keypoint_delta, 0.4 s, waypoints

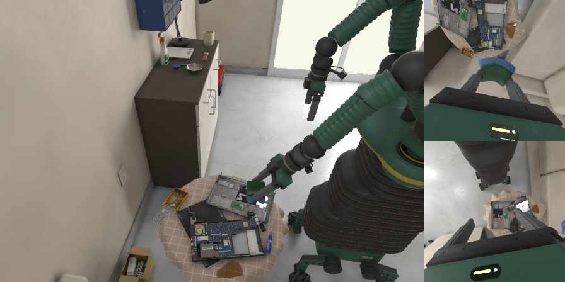R 396 668 949, 0 100 0, -16 0 -99, 110. L 159 793 642, -57 82 5, -9 0 -100, 63. Base. Camera 1742, 0 66 75, 100 0 0

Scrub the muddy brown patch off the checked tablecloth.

R501500503499501498499500498 L501500502500499504497498495 B496564500
